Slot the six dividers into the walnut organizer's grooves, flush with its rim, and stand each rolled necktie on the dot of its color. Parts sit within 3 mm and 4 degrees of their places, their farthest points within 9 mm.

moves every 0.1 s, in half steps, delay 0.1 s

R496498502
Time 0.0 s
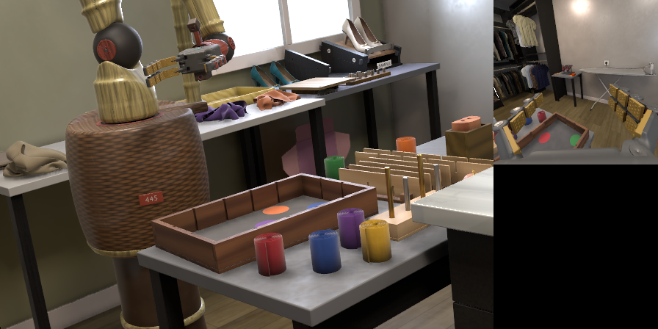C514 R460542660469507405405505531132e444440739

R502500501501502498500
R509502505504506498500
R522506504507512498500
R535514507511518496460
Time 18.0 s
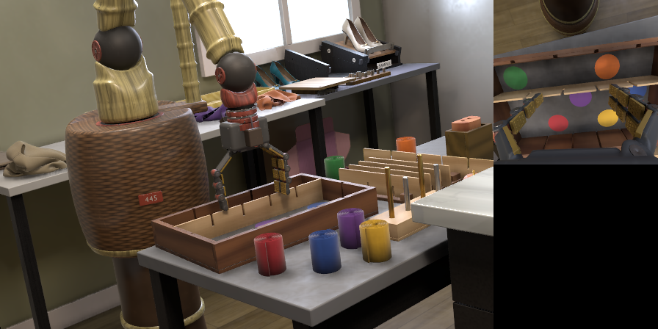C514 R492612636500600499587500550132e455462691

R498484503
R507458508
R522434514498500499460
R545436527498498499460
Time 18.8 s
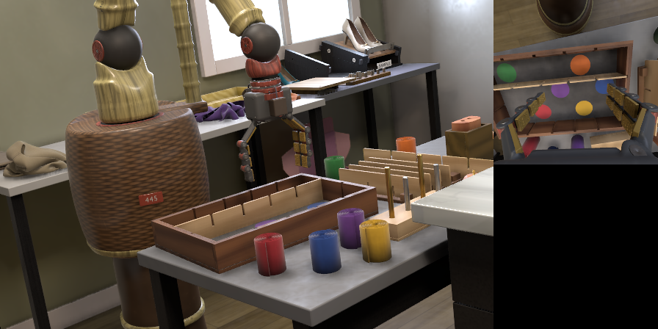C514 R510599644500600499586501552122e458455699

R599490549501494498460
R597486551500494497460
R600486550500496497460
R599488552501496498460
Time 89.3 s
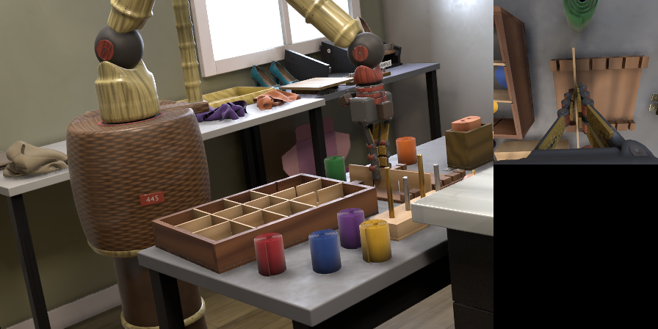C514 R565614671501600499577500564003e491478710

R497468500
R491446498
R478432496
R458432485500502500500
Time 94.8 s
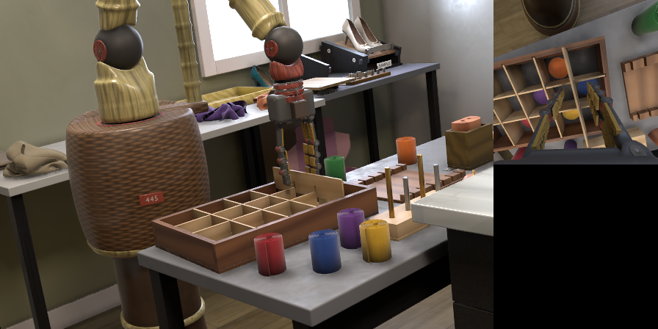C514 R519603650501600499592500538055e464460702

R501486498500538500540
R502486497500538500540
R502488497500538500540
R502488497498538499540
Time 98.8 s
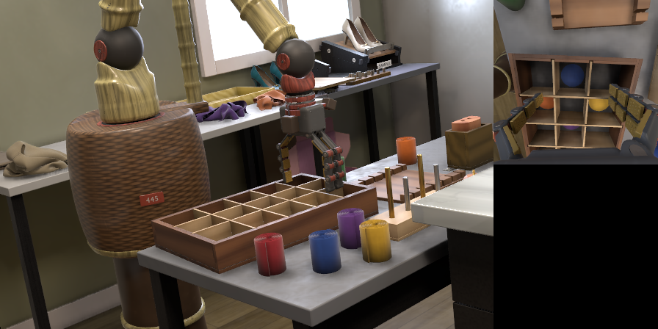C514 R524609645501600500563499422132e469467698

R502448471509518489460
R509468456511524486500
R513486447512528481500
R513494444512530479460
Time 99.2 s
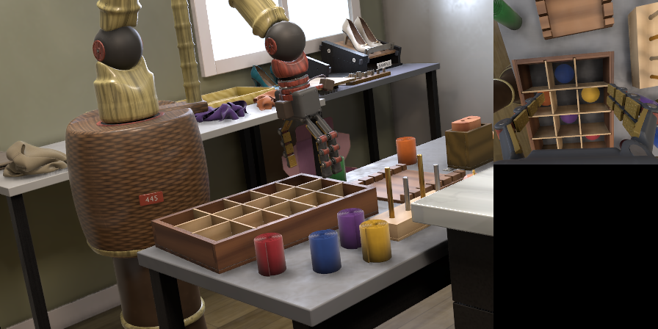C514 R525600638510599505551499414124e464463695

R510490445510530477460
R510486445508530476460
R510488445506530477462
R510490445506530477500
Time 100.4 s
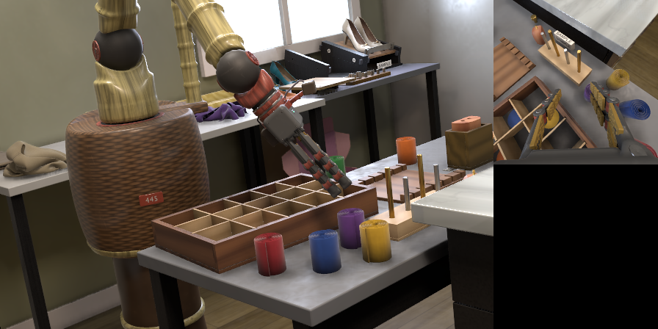C514 R534596600559580492486500401064e453474679

R508492458496524482500
R505492471497518488500
R502494481496512492500
hold
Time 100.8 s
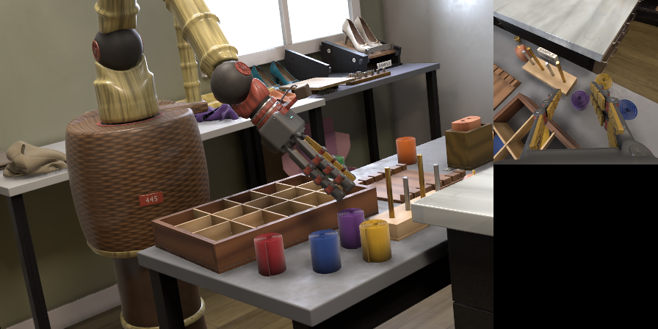C514 R536595592566573481471500404064e451478678

R497496500
hold
hold
hold
R499500502
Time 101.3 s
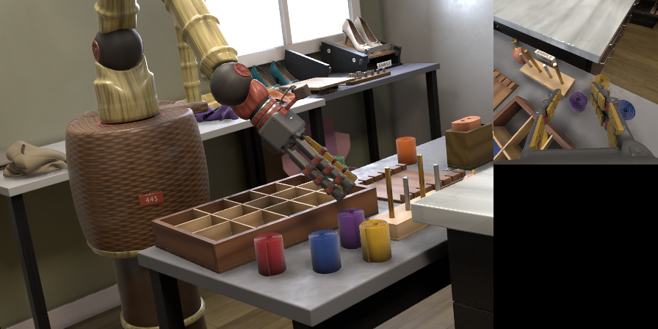C514 R536595591566572479470500405064e451479679

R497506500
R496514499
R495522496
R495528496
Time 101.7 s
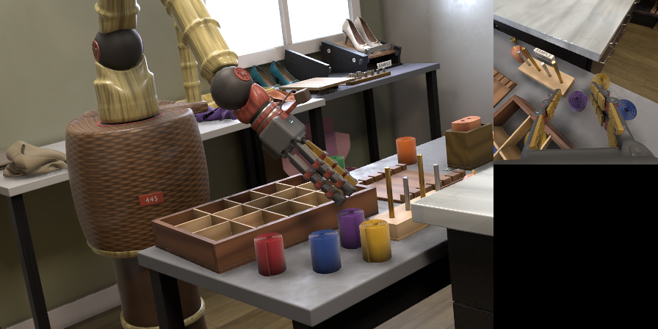C514 R536597591566572479470500404064e451480678

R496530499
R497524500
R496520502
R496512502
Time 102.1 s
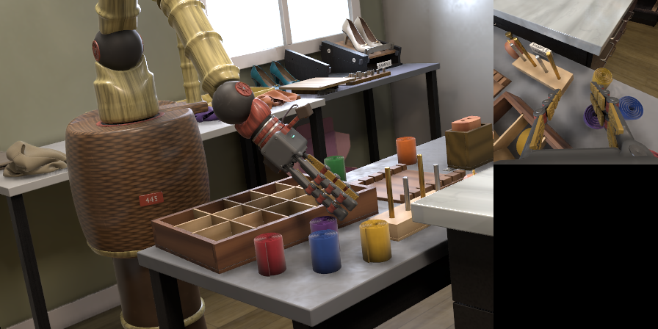C514 R535604590566572479470500404064e452485676

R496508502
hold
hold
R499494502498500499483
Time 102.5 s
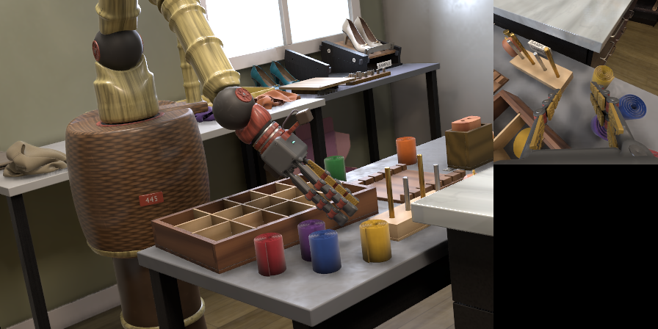C514 R535606590566572479470500405064e452487675

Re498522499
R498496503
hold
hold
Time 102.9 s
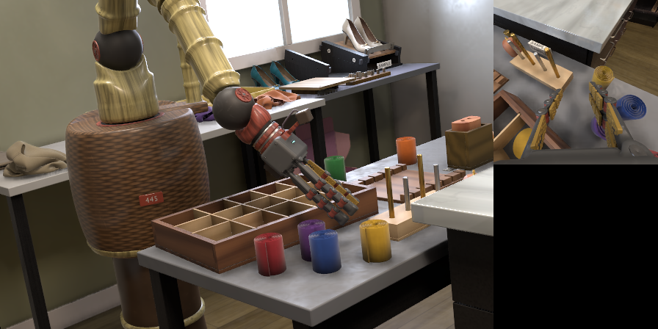C514 R535606590566572479470500405055e452488676

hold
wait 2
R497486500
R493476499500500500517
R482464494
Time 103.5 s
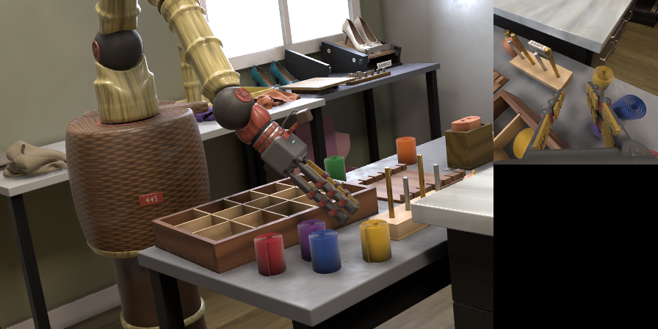C514 R535606590566572479470500405047e452487676

R469458488501502498500
R452458480e478486493
R438466475500504500500e472490491
R433478473e470496487
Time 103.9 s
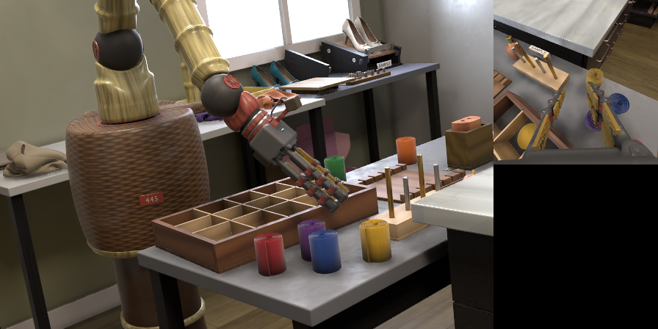C514 R530598587567571478469500405051e448482677

R440484473500504500500e475502483
R455492480e482506484
R470494487e490506487
R485494496e497506490
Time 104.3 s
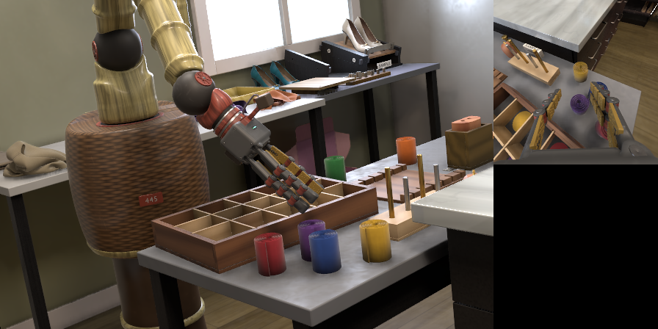C514 R517595581566571477467500406064e442481675

hold
hold
hold
hold
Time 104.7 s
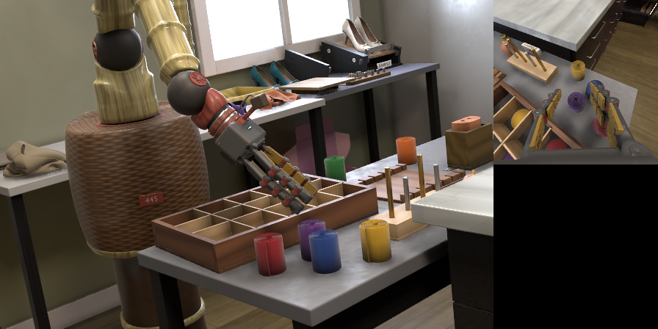C514 R516595581566572477467500406064e441480675

R497502500
R497506500
R498514503
R498520503500502500500
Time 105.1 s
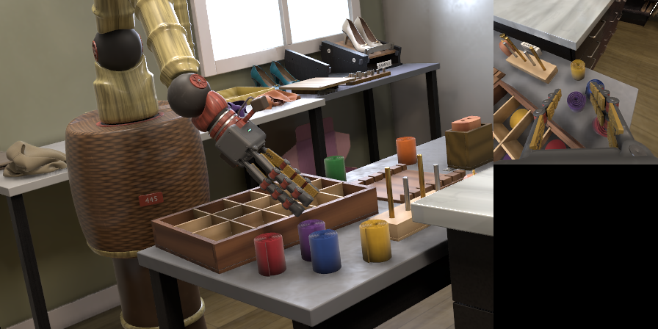C514 R516596580566572477467500406064e441481675

R498528503
R499528502
R499526502500500500500
R496520502
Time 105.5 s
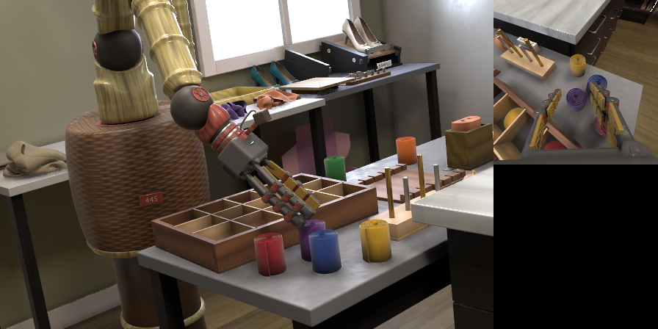C514 R516603581565572476466500406064e442485673

R496512502
R498508503
hold
hold
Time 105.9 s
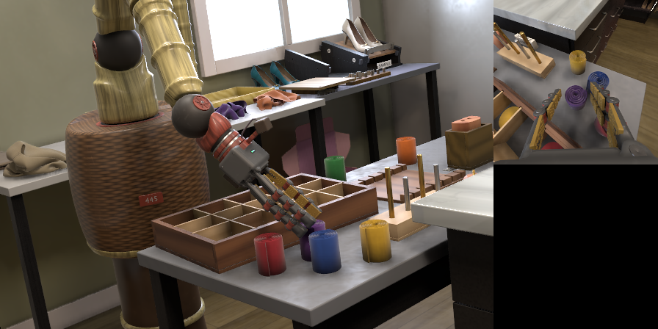C514 R516606581565572476466500406064e442488672

R496494502500500500483
hold
hold
hold
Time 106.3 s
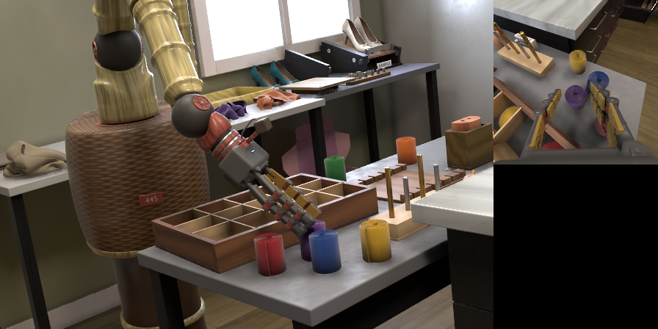C514 R516606581565572477466500406063e442488672

R499498502
hold
hold
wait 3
R498484503
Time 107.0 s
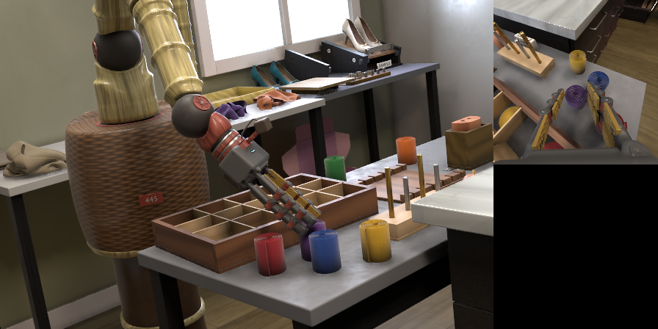C514 R516606581565572477466500406051e442488672

R498470503
R499442502
R496424505
R490414515
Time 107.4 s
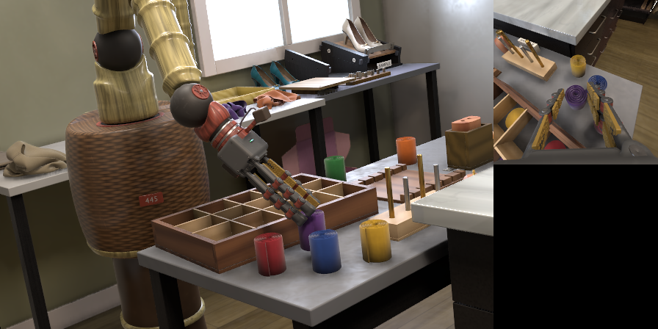C514 R516599581565572476466500406051e442484674

R483422535
R476444560
R470466581
R463486596
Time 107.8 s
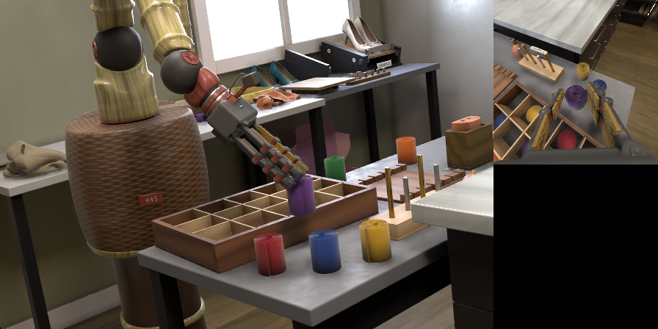C514 R512585590565572476466500406051e439471682

R460494603
R459498608
R459498608
R460502603
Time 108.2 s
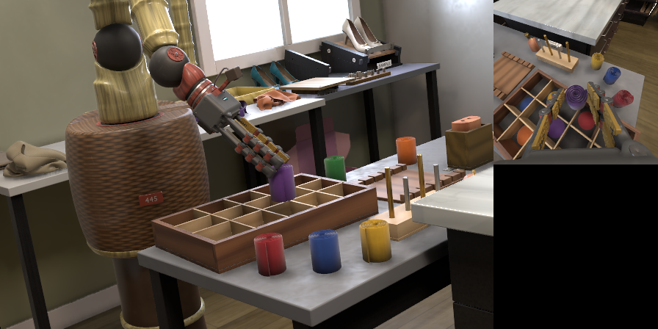C514 R504584611565572476465499406051e433463697

R463506596
R470514578
R477518556
R487520530
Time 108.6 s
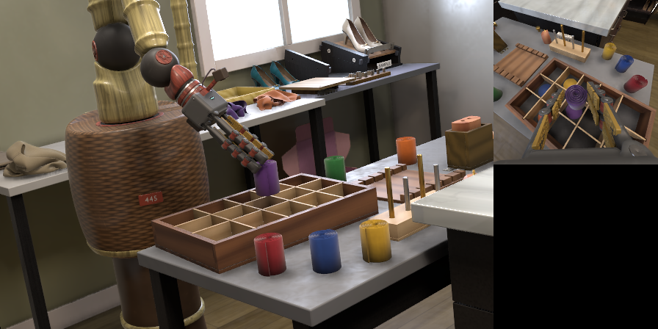C514 R497586630565572476466500406051e428459711

R493514512500498500500
R496508505
hold
hold
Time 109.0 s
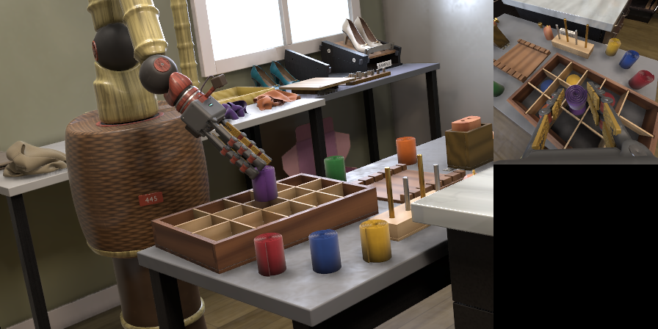C514 R497590632565572477467500406051e428460712

hold
hold
hold
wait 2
R497502500
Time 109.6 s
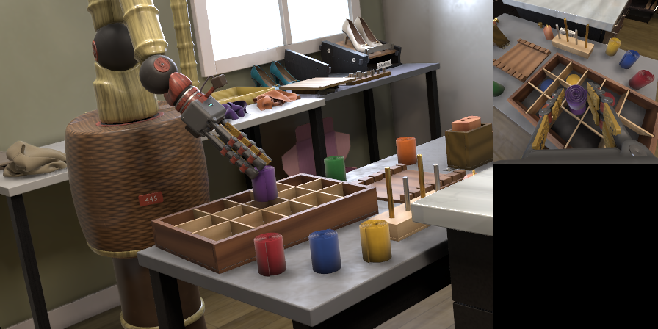C514 R496590632565572477467500406051e428460712

R497510500
R494522501
R494532498
R494538498
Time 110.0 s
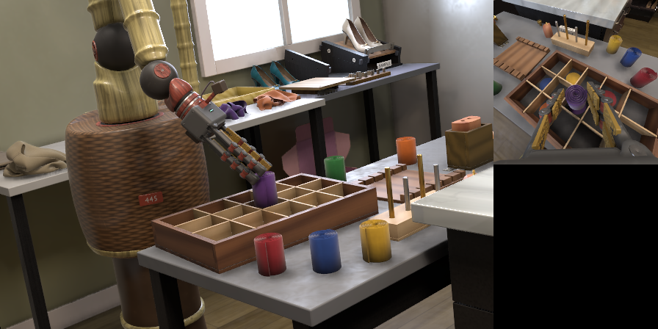C514 R496594632565572477467500406051e428462711

R494542501
R496534502
R498526503
R498512503
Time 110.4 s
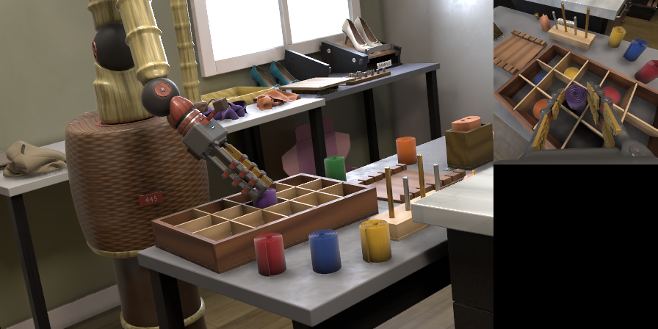C514 R496602631565572477467500406051e429468707

R499504502501500498513
R497498500
R497498500500500500500
hold
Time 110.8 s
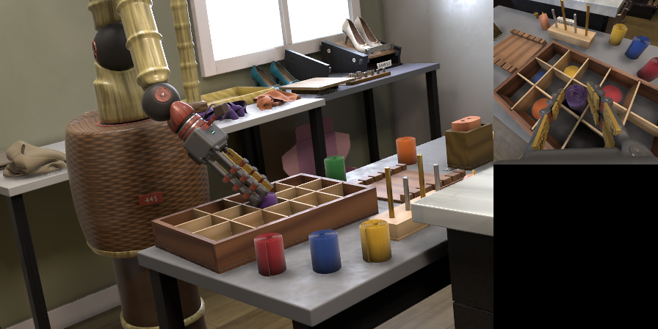C514 R496604631566572477467501406051e429470706

hold
hold
hold
hold
R497486500
